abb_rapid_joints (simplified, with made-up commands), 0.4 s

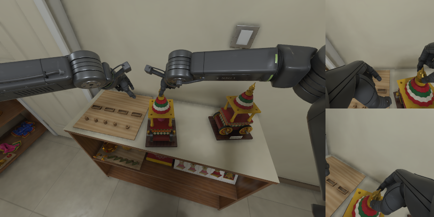R joints 109 26 -104 105 -116 66 -74, 558 5 278, 7 32 -95, 98 -20 1, 10, tips 14 23 104, 13 53 106, 5 38 53, -8 36 47, -18 35 42. L joints 108 52 -100 120 63 -63 102, 532 115 298, 12 -43 -90, -97 -26 0, 26, tips 13 -13 104, 13 -65 105, 6 -37 62, -8 -34 55, -18 -33 50. Torso joints 755. Base. Head 0 45. Camera 136 1 607, 70 0 -71, 0 -100 0
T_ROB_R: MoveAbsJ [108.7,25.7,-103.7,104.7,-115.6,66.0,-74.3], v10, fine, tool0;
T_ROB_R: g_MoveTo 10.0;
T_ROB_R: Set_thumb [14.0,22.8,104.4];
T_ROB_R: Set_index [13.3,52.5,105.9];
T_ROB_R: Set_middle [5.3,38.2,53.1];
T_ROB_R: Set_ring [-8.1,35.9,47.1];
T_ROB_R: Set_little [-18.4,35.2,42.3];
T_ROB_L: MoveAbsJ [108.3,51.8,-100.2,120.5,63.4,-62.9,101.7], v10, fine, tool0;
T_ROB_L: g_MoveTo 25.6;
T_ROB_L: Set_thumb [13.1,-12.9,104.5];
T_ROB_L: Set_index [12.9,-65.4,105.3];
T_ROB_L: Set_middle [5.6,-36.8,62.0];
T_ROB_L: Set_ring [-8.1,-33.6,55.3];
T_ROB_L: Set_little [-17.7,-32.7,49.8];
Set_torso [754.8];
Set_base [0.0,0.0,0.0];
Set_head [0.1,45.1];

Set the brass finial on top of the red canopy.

T_ROB_R: MoveAbsJ [108.9,27.0,-103.5,105.2,-115.0,64.9,-76.5], v20, fine, tool0;
T_ROB_R: g_MoveTo 15.8;
T_ROB_R: Set_thumb [13.9,18.1,104.5];
T_ROB_R: Set_index [13.4,57.6,106.0];
T_ROB_R: Set_middle [5.3,38.2,53.0];
T_ROB_R: Set_ring [-8.3,35.2,46.9];
T_ROB_R: Set_little [-18.0,34.7,42.7];
T_ROB_L: MoveAbsJ [108.4,52.3,-100.2,121.5,63.3,-63.3,102.1], v10, fine, tool0;
T_ROB_L: g_MoveTo 25.5;
T_ROB_L: Set_thumb [13.2,-13.0,104.5];
T_ROB_L: Set_index [12.9,-66.0,105.2];
T_ROB_L: Set_middle [5.6,-36.8,62.1];
T_ROB_L: Set_ring [-8.1,-33.5,55.2];
T_ROB_L: Set_little [-17.5,-32.6,49.7];
Set_base [0.0,0.1,0.0];
